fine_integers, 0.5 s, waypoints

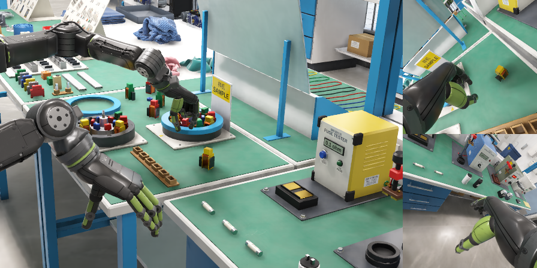R 382 -401 192, 0 0 -100, 99 -16 0, 96, tips 15 -12 123, 21 106 124, 4 106 125, -13 107 122, -28 104 102. L 604 263 103, 0 1 -100, -93 -36 0, 15, tips 15 -26 124, 16 -68 126, 6 -44 74, -10 -40 66, -22 -39 60. Base. Camera 335 -1310 733, 18 91 -38, 98 -18 3
38217,-40099,19190,23886,20402,96,9600,1496,-1195,12309,2111,10564,12424,395,10617,12530,-1254,10668,12163,-2815,10435,10223,60352,26271,10309,-25846,17775,105,1453,1515,-2624,12437,1554,-6781,12556,625,-4371,7385,-1019,-4008,6573,-2172,-3869,5973,0,0,0

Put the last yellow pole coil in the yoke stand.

38200,-40218,19134,23899,20413,122,9600,1493,-1193,12310,2112,10562,12425,394,10616,12531,-1256,10666,12164,-2816,10434,10224,66043,19058,8719,-28954,12081,71,1442,1530,-2542,12442,1544,-6750,12549,617,-4392,7386,-1025,-3984,6590,-2149,-3864,5974,-1,-1,0
